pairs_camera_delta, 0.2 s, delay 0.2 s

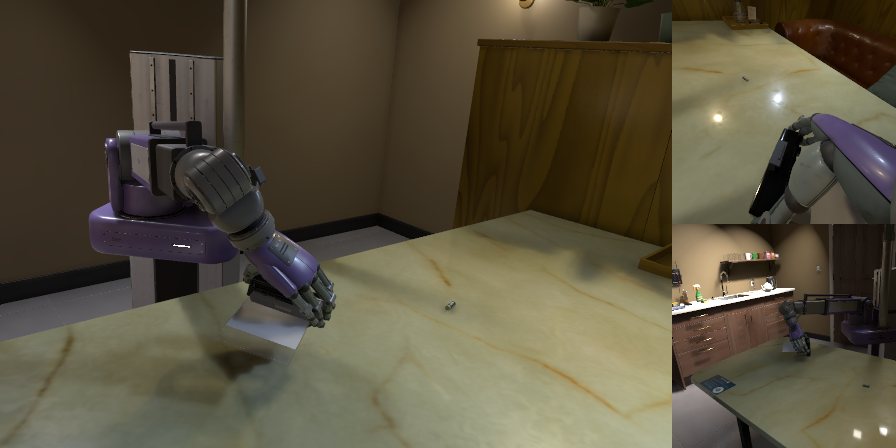R -72 109 785, -16 67 72, 93 34 -11, 93, tips 16 -20 117, 22 114 113, 4 113 118, -13 110 117, -28 104 96. Camera 443, 7 -95 -31

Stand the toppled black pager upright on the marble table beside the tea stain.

position x=+8 y=-3 z=+25 rotation rx=-18.4 ry=+3.5 rz=+12.9 thumb thumb_x=-2 thumb_y=+14 thumb_z=+4 index index_x=-1 index_y=-18 index_z=+6 middle middle_x=+0 middle_y=-8 middle_z=+2 ring ring_x=+0 ring_y=-5 ring_z=+2 little little_x=+0 little_y=+0 little_z=+0
